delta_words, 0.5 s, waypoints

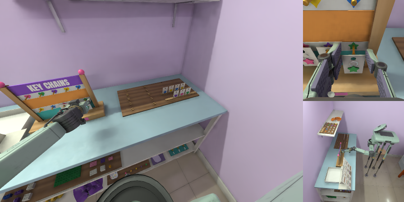R -412 410 454, -35 37 86, 93 0 37, 45. Base. Head -21 42. Camera 551, 0 66 75, 100 0 0

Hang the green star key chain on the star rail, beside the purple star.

R left 3 down 1 away 11 tipaway 1 close 4 B500500500 E501500
